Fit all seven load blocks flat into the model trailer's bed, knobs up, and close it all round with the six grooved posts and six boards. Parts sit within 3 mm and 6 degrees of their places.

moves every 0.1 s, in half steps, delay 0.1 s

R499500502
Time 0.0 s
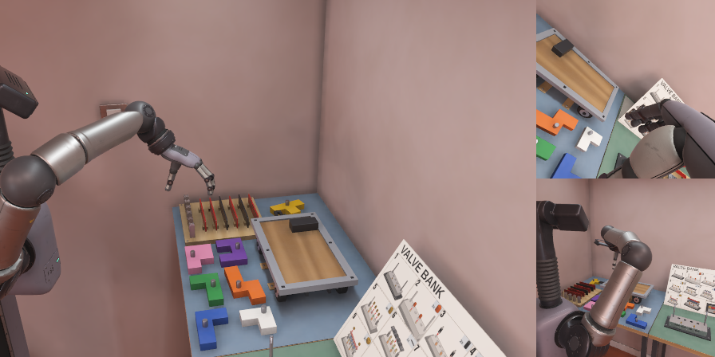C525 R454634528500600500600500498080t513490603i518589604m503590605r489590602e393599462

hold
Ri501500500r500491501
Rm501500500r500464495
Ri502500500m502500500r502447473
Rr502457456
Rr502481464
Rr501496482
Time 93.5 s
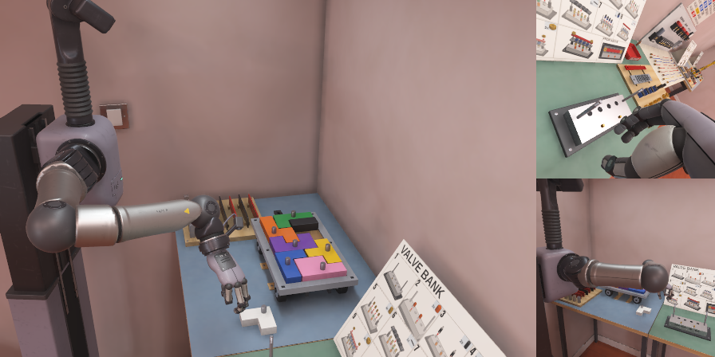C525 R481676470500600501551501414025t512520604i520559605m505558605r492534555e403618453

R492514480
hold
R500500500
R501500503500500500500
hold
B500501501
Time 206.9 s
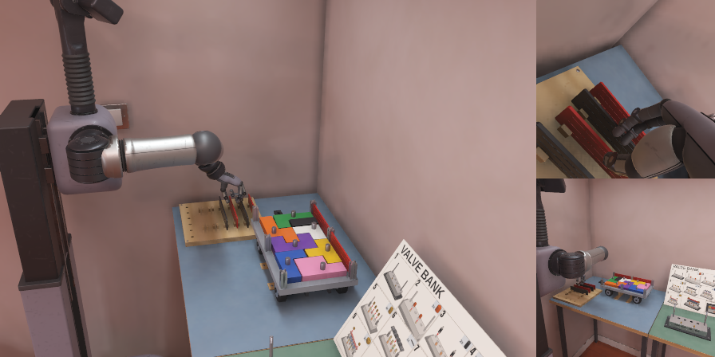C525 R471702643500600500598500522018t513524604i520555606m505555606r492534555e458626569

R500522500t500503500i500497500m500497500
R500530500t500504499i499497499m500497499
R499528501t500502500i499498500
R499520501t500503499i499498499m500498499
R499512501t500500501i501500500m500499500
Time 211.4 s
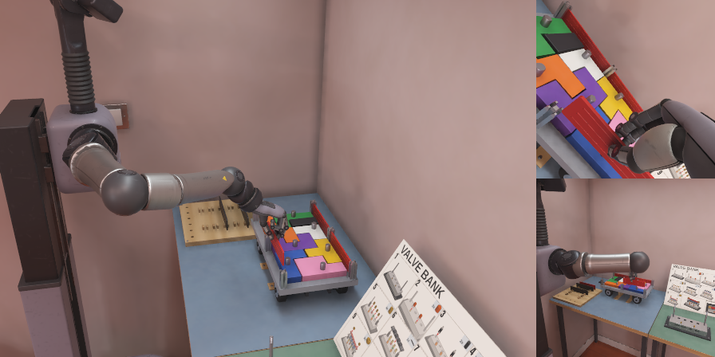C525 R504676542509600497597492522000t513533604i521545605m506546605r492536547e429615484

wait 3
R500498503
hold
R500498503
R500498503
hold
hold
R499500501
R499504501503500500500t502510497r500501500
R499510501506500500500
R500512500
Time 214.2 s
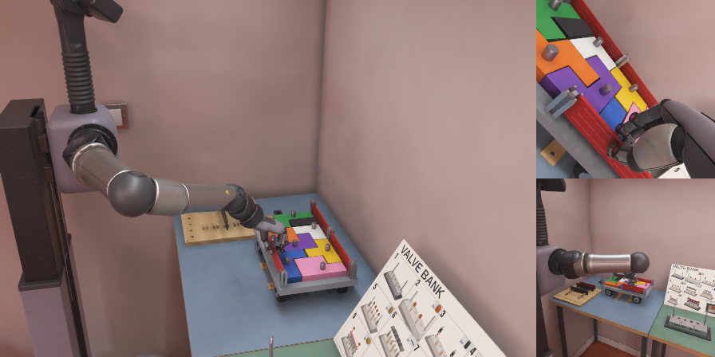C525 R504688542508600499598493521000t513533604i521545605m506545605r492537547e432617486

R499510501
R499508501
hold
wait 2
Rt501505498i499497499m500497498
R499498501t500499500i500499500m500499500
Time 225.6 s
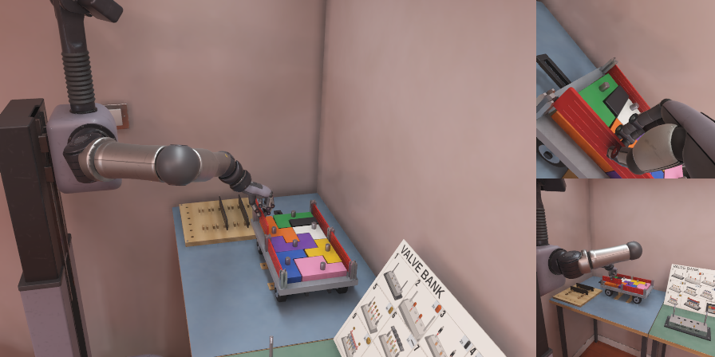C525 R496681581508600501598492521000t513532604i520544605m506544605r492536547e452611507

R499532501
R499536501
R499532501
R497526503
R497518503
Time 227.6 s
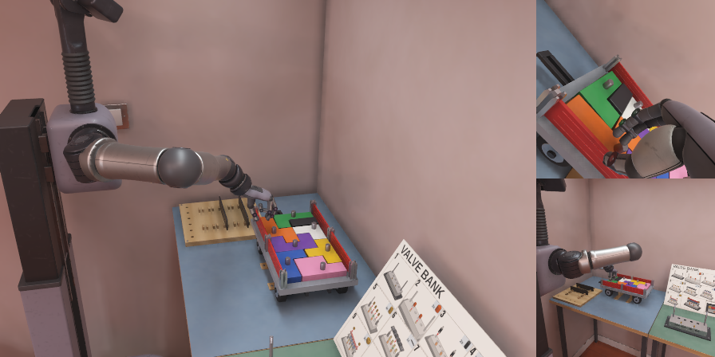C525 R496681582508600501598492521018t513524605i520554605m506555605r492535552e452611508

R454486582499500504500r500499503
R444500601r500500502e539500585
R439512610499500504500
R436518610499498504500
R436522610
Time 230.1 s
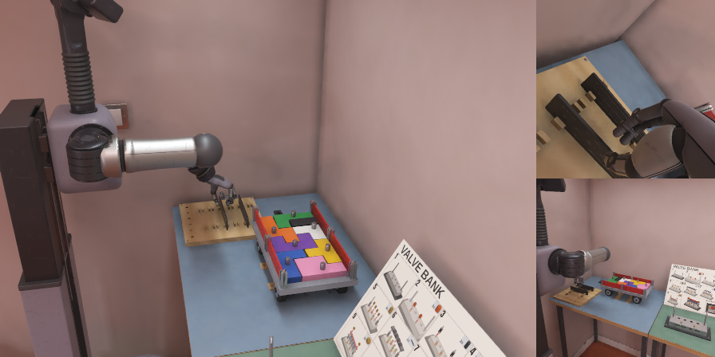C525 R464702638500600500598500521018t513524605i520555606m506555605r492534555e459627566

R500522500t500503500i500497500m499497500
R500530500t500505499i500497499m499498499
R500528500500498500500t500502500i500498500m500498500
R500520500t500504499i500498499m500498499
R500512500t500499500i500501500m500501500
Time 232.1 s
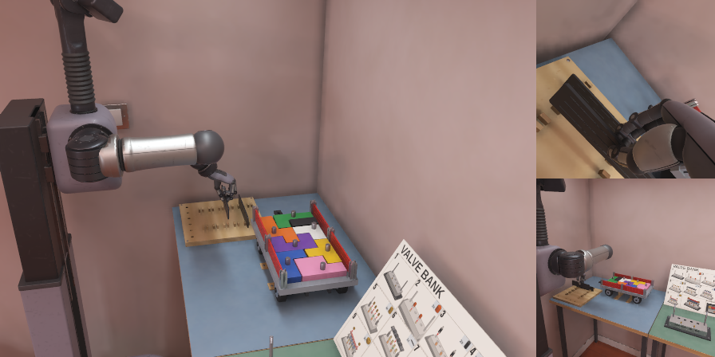C525 R468692631501600500599499513000t513533604i520544605m505545605r492534552e462620559

R556428404499538499500r500500498e510460419
R558438399499540499500
R560446394499542499500r500500498
R562454391500544497500
R562460391500544497500e491476421
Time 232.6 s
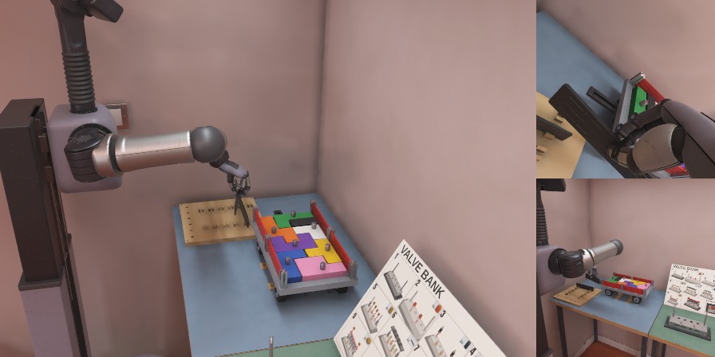C525 R481679609502600500599498483000t513533604i520544605m505545605r492534549e462612541

R564464390499544499500r500501498e489484424
R564468390499544499500e487494425
R565470389497544497500
R565474389497544497500
R565476389497546497500
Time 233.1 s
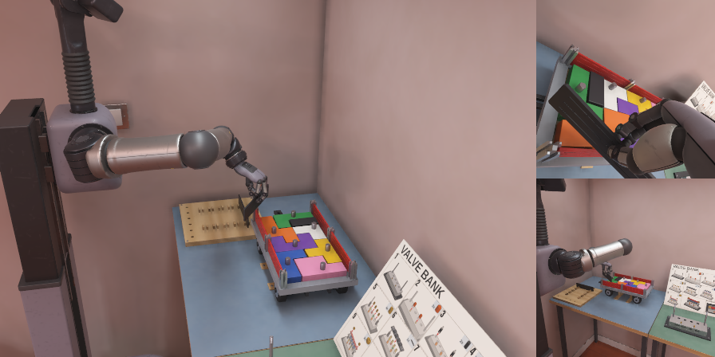C525 R495672585503600499588497452000t513533604i520544605m505545605r492535547e460610525

R567478390499546499500e482500448
R565482389499546499500e484504455
R566484387499544499500e486506462
R566488387497544497500e488504469
R566490387497544497500e492506479
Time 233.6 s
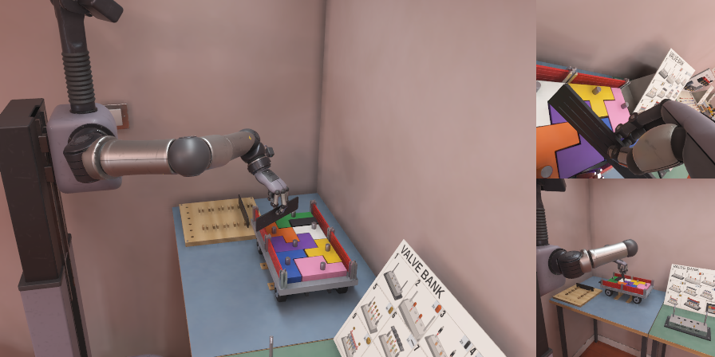C525 R510669560503600497567495426000t513533604i520544605m505545605r492535547e456610515

R566494387497546497500e495510485
R566498387497546497500e498510493
R565504389497546497500e504514504
R565512391497544497500e510518515
R558522402496540499500e512524522
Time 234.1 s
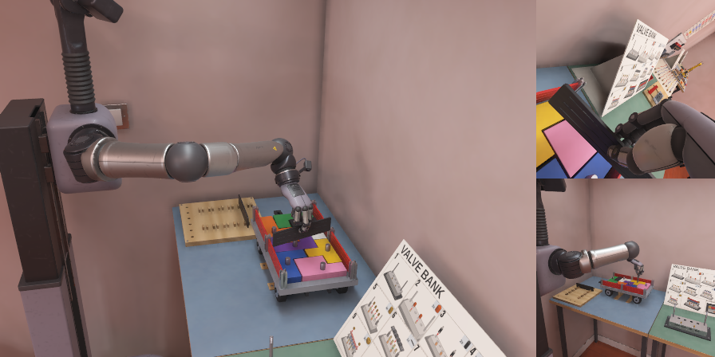C525 R526670533502600494534493406000t513533604i520544605m505545605r492535547e456612514

R548530416496534499500e517532526
R532532445499522499500e511526521
R517530470499512499500e506522514
R505518488
hold
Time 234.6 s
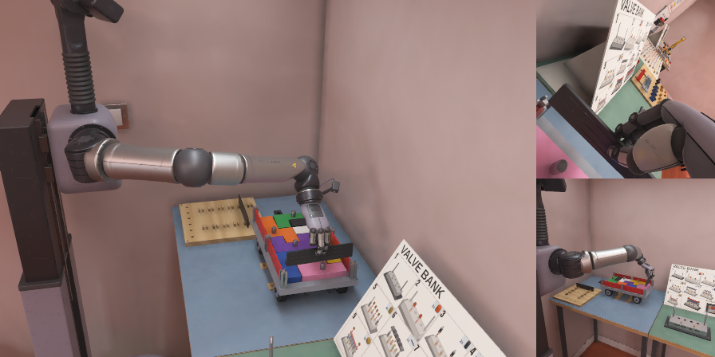C525 R532676523501600492522492403000t513533604i520544605m505545605r492535547e458617518

hold
Rt502509497i498494497m500495497r500501500
hold
hold
hold
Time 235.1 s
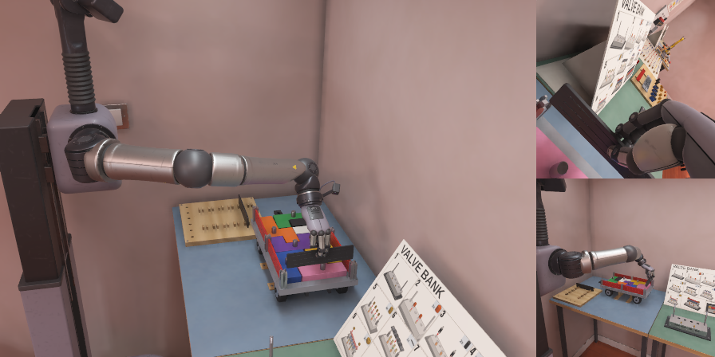C525 R532676523502600492522492403000t513532604i520544605m505545604r492536547e458617518

R497498503
R497496503
hold
R497496503
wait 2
R496498502503502500500
R494500500506502500500
R496502499507502501500
R496506499
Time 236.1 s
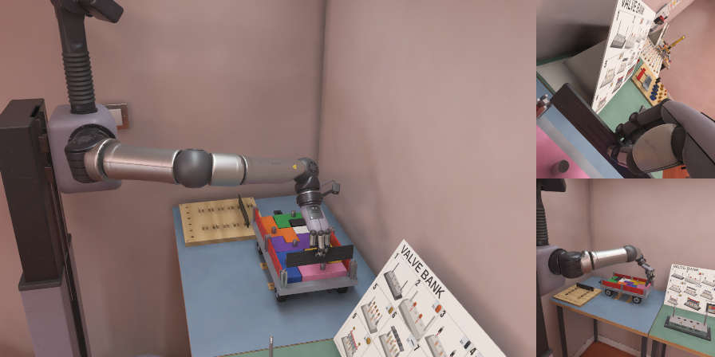C525 R532676524501600494521494402000t513532604i520544605m505545604r492536547e458617518

R497508500
R496510502
R497512503
R497512503
R499512501
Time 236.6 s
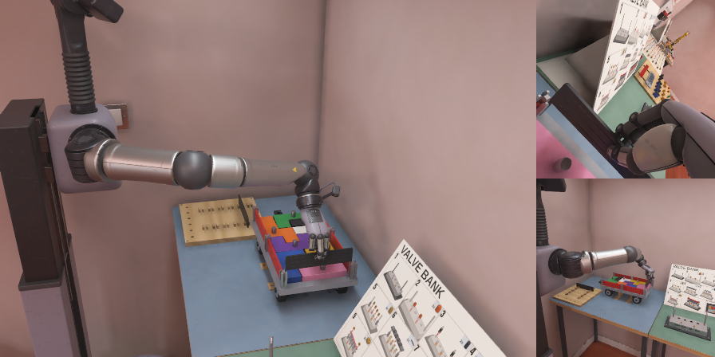C525 R531679524501600496521496402000t513532604i520544605m505545604r492536547e458619518

hold
hold
hold
R496498502
R499508501500502500500
R499518501501502501500
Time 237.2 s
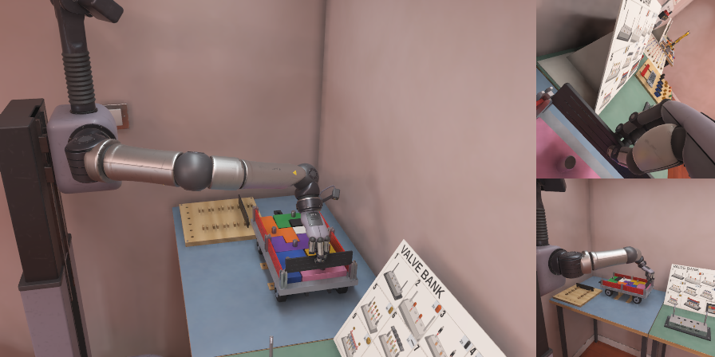C525 R531680524501600496521496402000t513532604i520544605m505545604r492536547e458619518

R499528501
R497534503
R497534503
R499530501
R497524500
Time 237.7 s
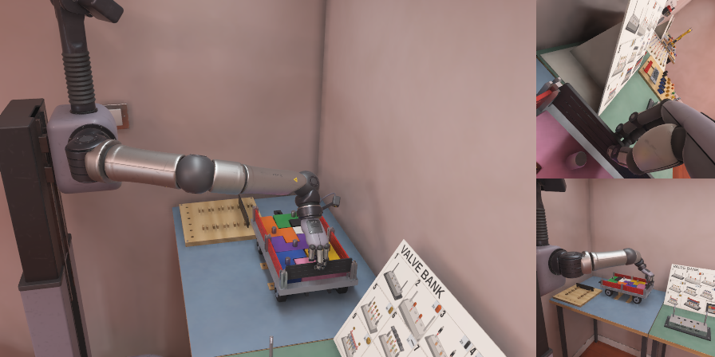C525 R532687524500600496520496402000t513532604i520544605m505545604r492536547e459622520

R499516501
R499510501
R499506501
hold
hold
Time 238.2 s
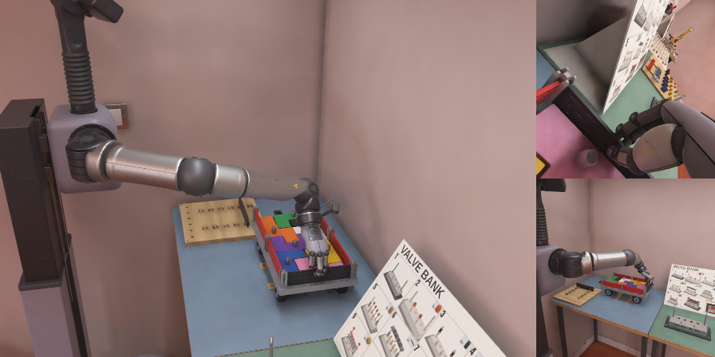C525 R532690523500600496520496402000t513532604i520544605m505545604r492536547e459624521

Rt501507498i499496499m500497499
Rt500502499i500499499m500499499
R496498502t500499500i500501500m500501500
Rt500498500i500502500m500502500
Rt500497500i500503500m500503500
Rt500496500i500504500m500504500
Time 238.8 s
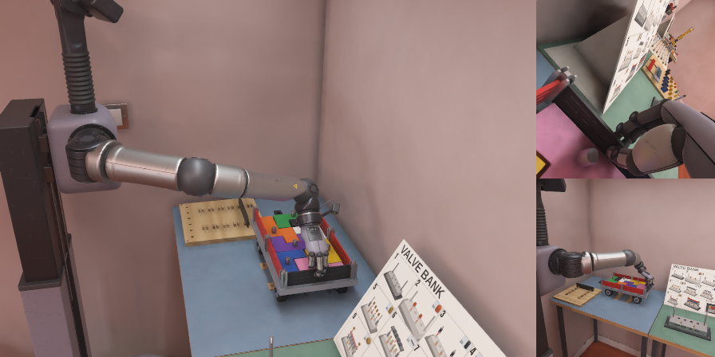C525 R531690524500600496520496402003t513530604i520546605m505547604r492536547e459624520

R499496501t500495500i500507500m500507500r500499504
Rt500496500r500498505
Rt500497500i500505500r500498506
Rm500502501r500499504
Rr500500503
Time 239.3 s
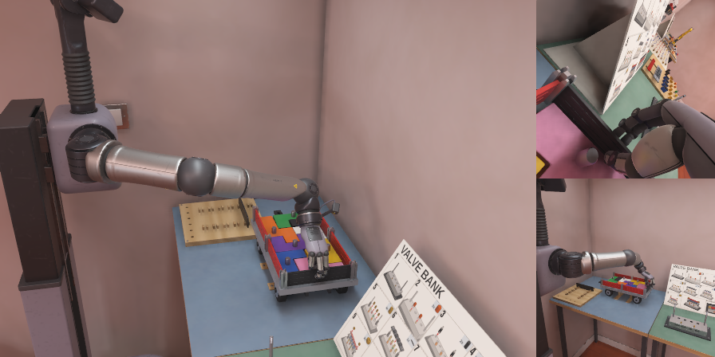C525 R532690524500600496520496402016t513525604i520554605m505554604r492534553e459624521

hold
R499496501
R499484501
R497468503
R496442504e492476485
R491422513500496500500e492470479
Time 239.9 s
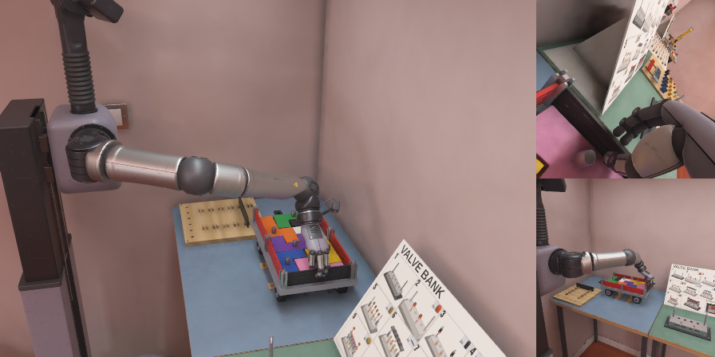C525 R532687524500600496520496402018t513524604i520555605m505555605r492534555e459621520

R479422543500484500500
R465436576501470499500
R453458604500460500500
R446472617500456500500
R445486621501454501500e500482506
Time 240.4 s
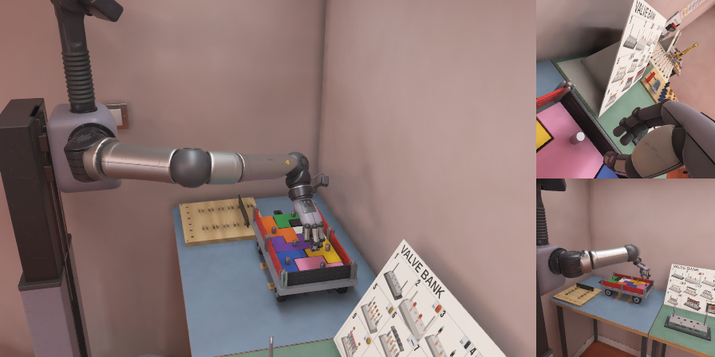C525 R526674537501600497537496407018t513524604i520555605m505555605r492534555e457614516

R445492621501454501500e503490511
R447498622501454501500e508496521
R447502622501454501500e509498525
R445506624501454501500
R444510622501454501500
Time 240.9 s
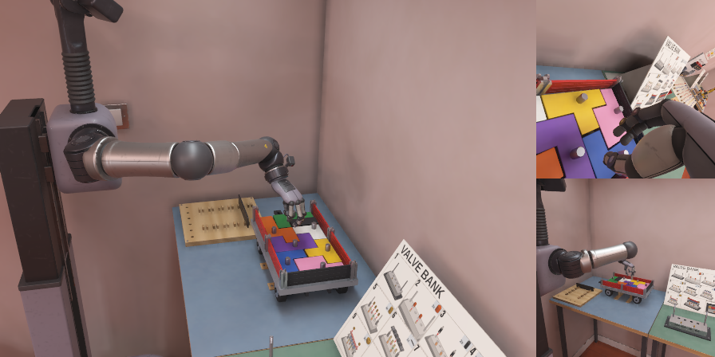C525 R515673563502600498566497425018t513524604i520555605m505555605r492534555e458612520

R445512621501454501500
R445514621501454501500e515502552
R447516622501452501500e515508557
R445518624501452501500e514510562
R445522624501452501500e511508565
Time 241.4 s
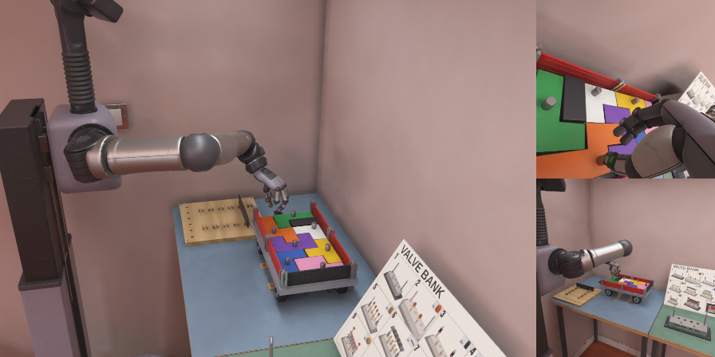C525 R502677591501600499590498456018t513524604i520555605m505555605r492534555e461612532

R445526621501454501500e510514572
R447530620501454501500e507518572
R447530620501454501500e504522575
R448536618500454500500e500526576
R448540618500456500500
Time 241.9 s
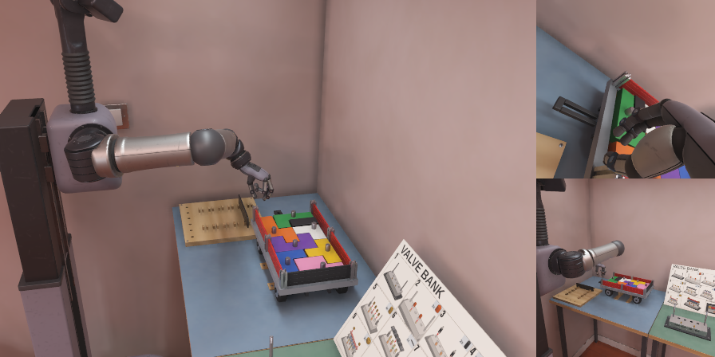C525 R492682615500600500599499485018t513524604i520555605m505555605r492534555e463616548

R449550614501458501500
R452556608501458501500
R458564592501464501500
R466566572501472499500e485548552
R478558545501482499500
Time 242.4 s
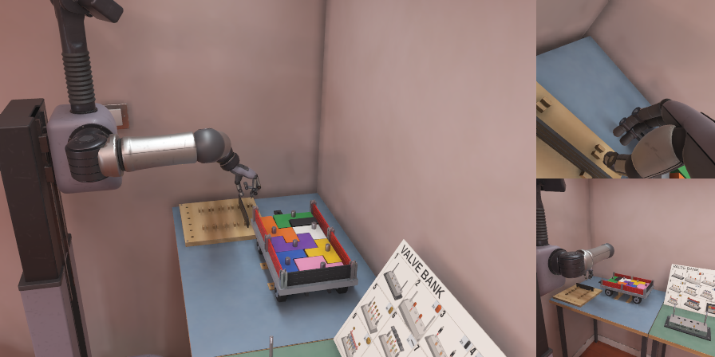C525 R482694638500600499599500515018t513524604i520555605m505555605r492534555e460624564

R487544523
R495526509
hold
hold
hold
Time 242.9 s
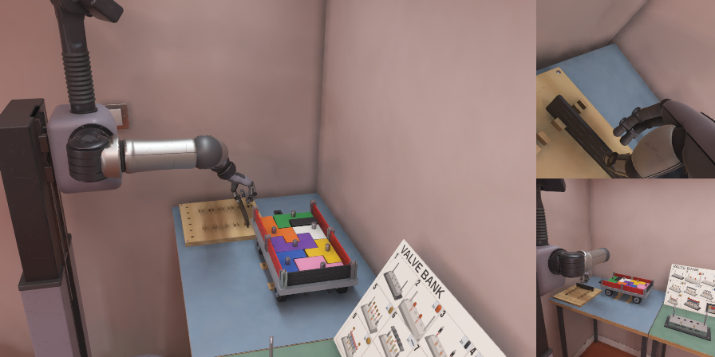C525 R480702642500600500598500521018t513524604i520555605m505555605r492534555e459628567

hold
hold
hold
R501498499
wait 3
R497512500
R497522500500498500500t500502500i500497500m500497500
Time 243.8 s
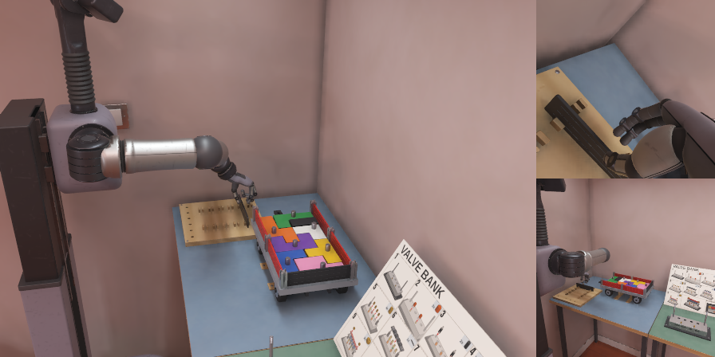C525 R481702642500600500598500521018t513524604i520555605m505555605r492534555e459628567

R497530500t500503499i499500500m500498499
R499526499t501507498i499498499m500496498r500500499
R499522499t500501500i500501500m500499500r500500501
R499514499t500503500i500498500m500498500r500500499
Rt500505499i500497500m500497500r500500498
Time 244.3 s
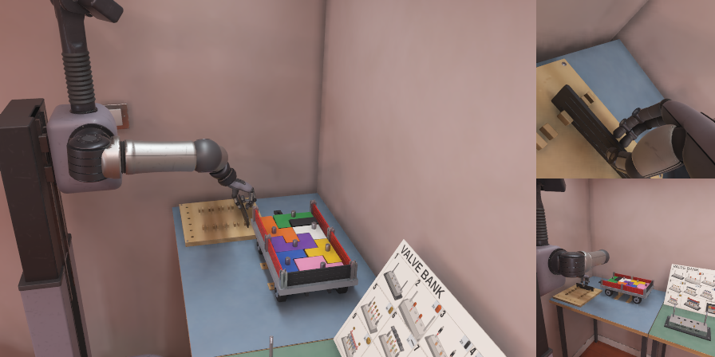C525 R480708642500600500598500522011t513528604i520553605m505551605r492534555e459631567

Rt501508497i500495499m500496498
Rt500497501i500502501m500501501r500500501
Rt500499500i500501500m500500501r500500501
Rt500503500i500499500m500498500r500500499
R499490501t500508498i500496499m500496498
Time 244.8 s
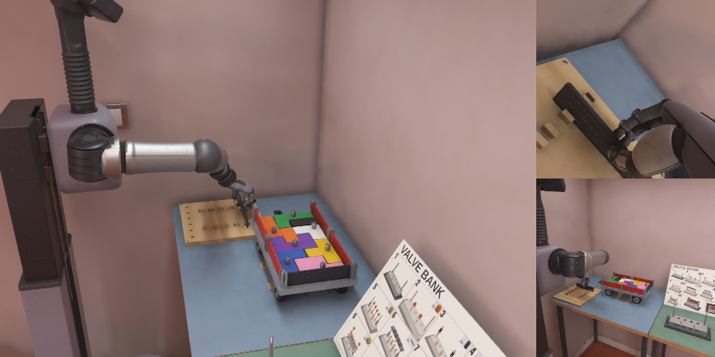C525 R480708642500600500598500522005t513532603i519551605m505549605r492534554e459631568

R499476501t499498502i500499501m500498501r500500502
R504458496500494500500t499493502i500498501m500501501
R512444484500480500500i500497501
R523438472501468499500i500495500e520458440
R530440465501458499500i500494500m500501500e521460427
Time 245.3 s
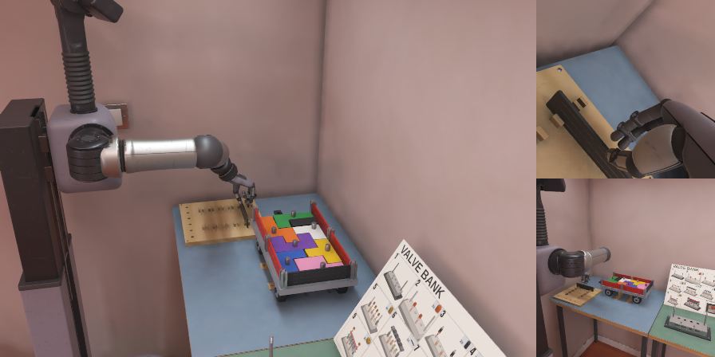C525 R483698639501600500594499534007t512527604i520546606m505549605r492534556e461625562

R534448463501454499500t500502500i500498500m500499500
R534454463501452499500t501507499i500498499m500496499r500500499
R534460463500452497500t500505500i500498500m500495500r500499500
R534462463500452497500t500504500i500498500m500495500
R534464463501452499500t500503501m500496501
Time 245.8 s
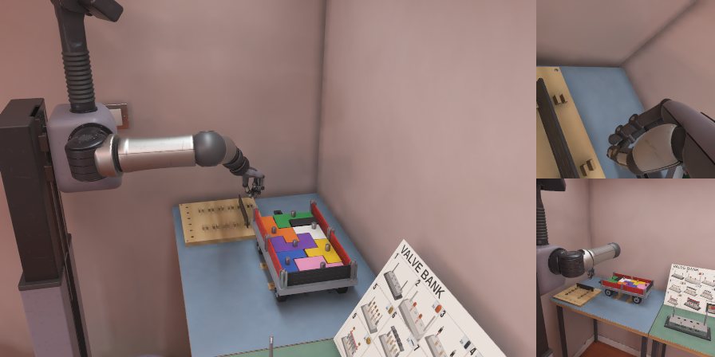C525 R490690632502600501579498562000t513533604i520543606m506545605r492533556e463617547

R533468462501452499500t500504500m500497500
R533468462501452499500t500503499i500498499m500498499r500501500e497482451
R534468463501452499500t501506498m499497498r500501499
R534470463504452498500t500504499m500498499r500501498
R535470465504450498500t501505498m500498499r500500498
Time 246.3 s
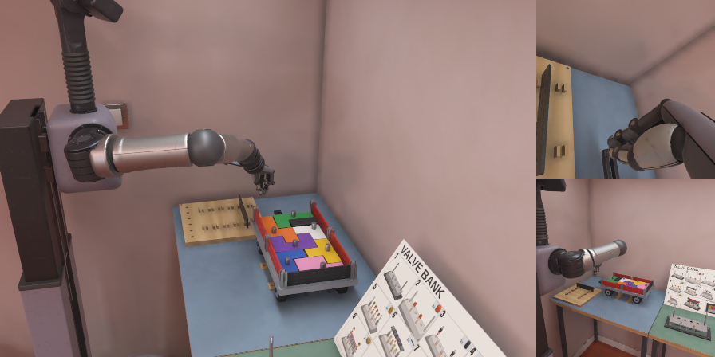C525 R497683624502600503552496585000t512534605i520540605m505542605r492534555e462613536

R534472463503450497500r500500498
R534474463501450499500r500500498
R534476463503450500500
R533476465503450500500r500500498
R533478465503450500500
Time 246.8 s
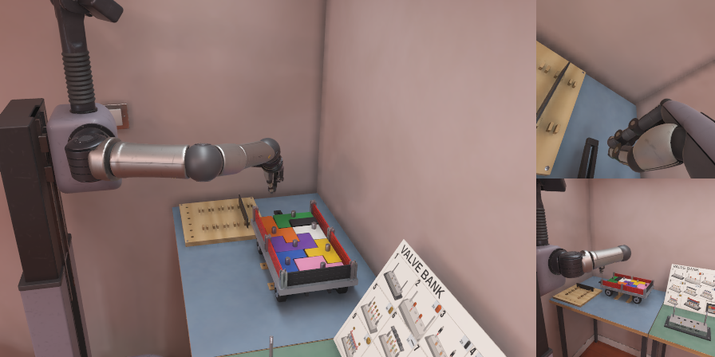C525 R506677615500600506515494599000t512534604i520539605m506542605r492534551e462621530

R533480465501450499500
R531484466501452499500
R529488469501456499500
R523494475503466500500
R515502481503476500500
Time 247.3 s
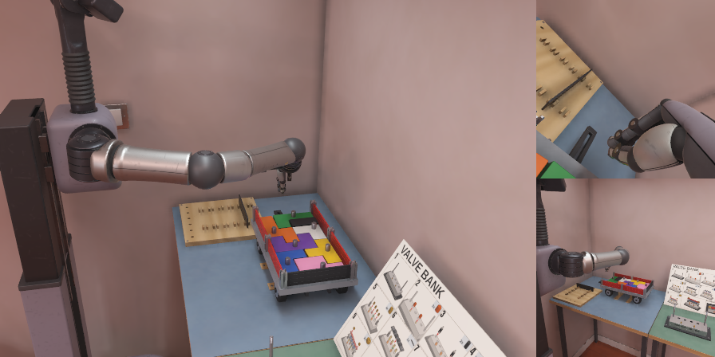C525 R512675608499600508485492599000t512534604i520539605m506542605r492534551e463626535

R507504490500486500500
R501504496499492499500
hold
hold
hold
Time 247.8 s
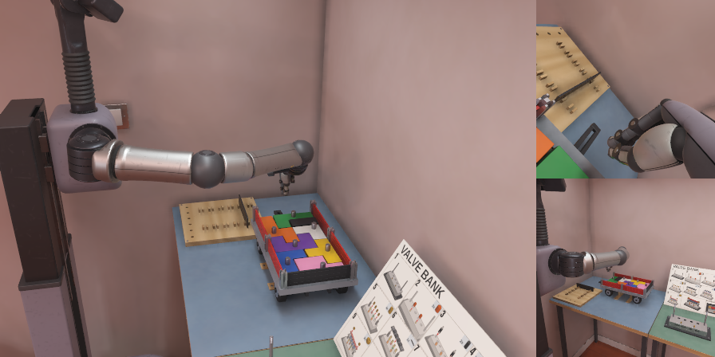C525 R513676607498600508478492597000t512534604i520539605m506542605r492534551e463627538

R496494504500506500500i500501500
R492490509500512500500t500501499i501506502m500502500r500500501e499502486
R482492519499524499500t500495500i501506500m500508500r500500503
R473498527499532499500t500491500i501513500m501512500r500500504
R466504534499540499500t500491501i500512501m500511501
R463506537500544500500i500509500r500500502
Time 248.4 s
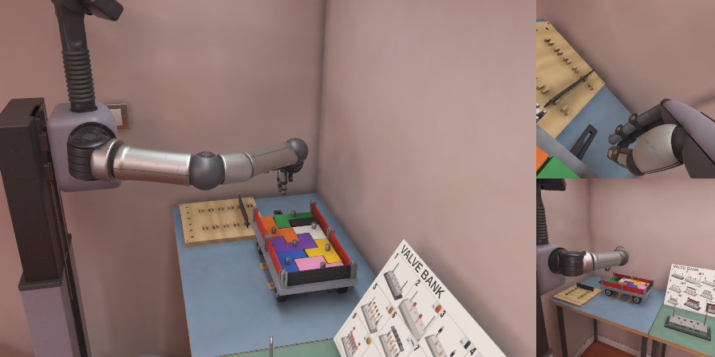C525 R510675611500600507496493600012t512527604i520551605m506552605r492534555e462626532

R462512538499546501500m499502500
R463514537499548501500
R462516538499548501500
R462516538499548501500
R462518538499546501500e500446530
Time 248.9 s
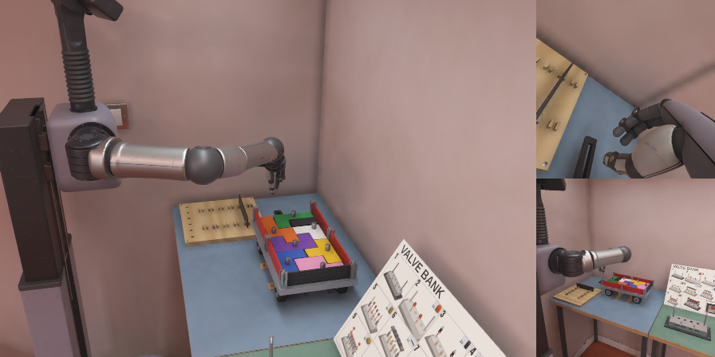C525 R503679618502600505530495595017t512524605i520554605m505554605r492534555e462617531

R463520537497546500500e499448540
R463522537497548500500e499458548
R463522537499548501500
R463524537499548501500
R465524538499548501500
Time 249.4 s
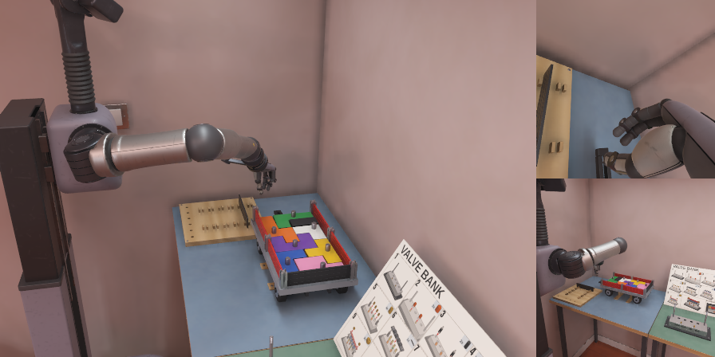C525 R496683625502600503558497581017t512524605i520554605m505554605r492534555e462609540

R466526540499548501500
R463526540500548500500
R465530538499548501500
R463532537499548501500
R465534538500548503500
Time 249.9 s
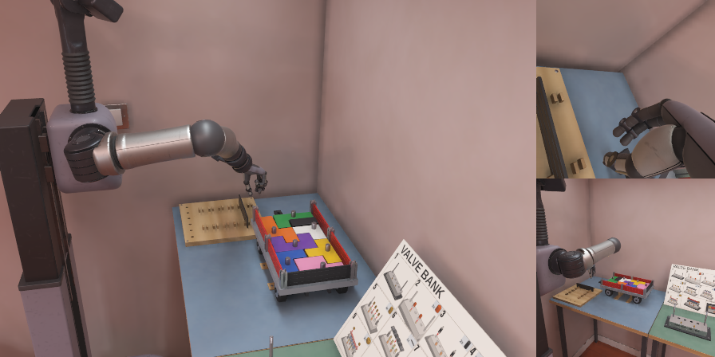C525 R489689633502600501583498556017t512524605i520554605m505554605r492534555e462613553

R463538537500548503500
R466540534500544500500e488544563
R470542529500538500500e487544556
R478540521500528500500
R486534515500518500500
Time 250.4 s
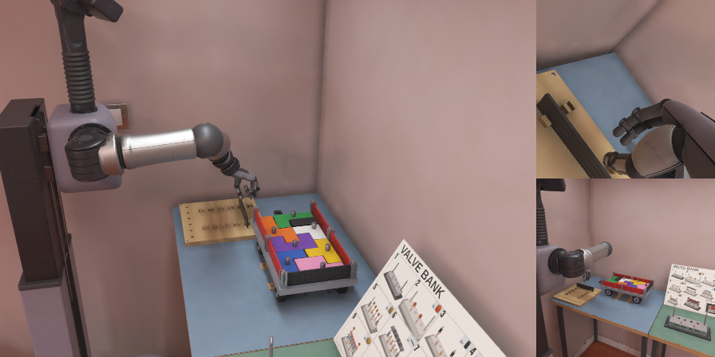C525 R482698640500600500596500527017t512524605i520554605m505554605r492534555e460621566

R492522506
hold
hold
hold
R500510500
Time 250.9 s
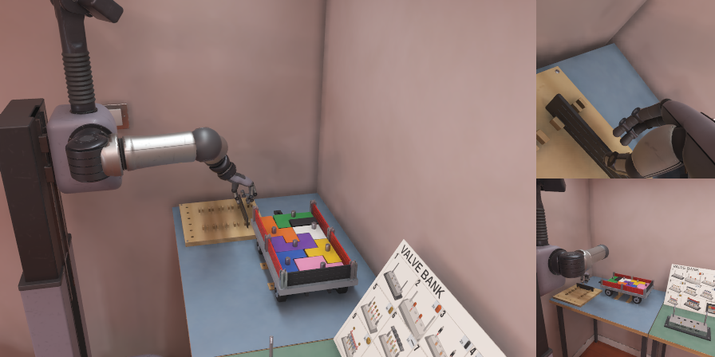C525 R480702641500600500598500521017t512524605i520554605m505554605r492534555e459623568

R500522500499502501500t500503499i500498500m500498500
R499530501t501506499i499499500
R499528501t500502500i500498500m500498500
R499520501t500503500i500499500
R499512499t500499500
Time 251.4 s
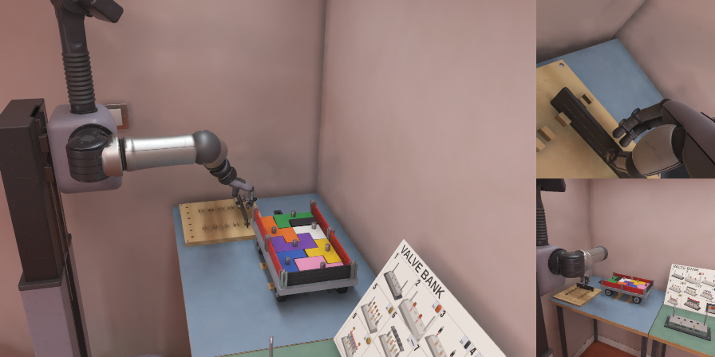C525 R481707642500600500598500520012t513528604i520552605m505552605r492534555e458626570

R499506499
hold
hold
Rt500503500i500497500m500496500
Rt500504500i500496500m500495500
Rt500504500i500496500m500495500
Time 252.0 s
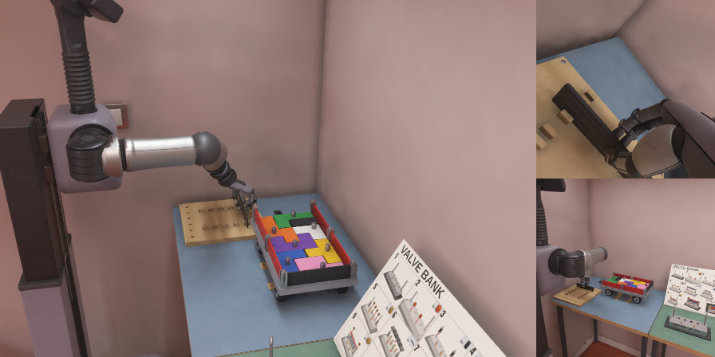C525 R481708641500600500598500521008t513529604i520550605m505549605r492534555e458627570

Rt500504500i500496500m500495500
Rt500504500i500496500m500495500
Rt500502500i500495500m500497500
Rt500499500i500495500m500500499
Rt500504498i499499499m500497498
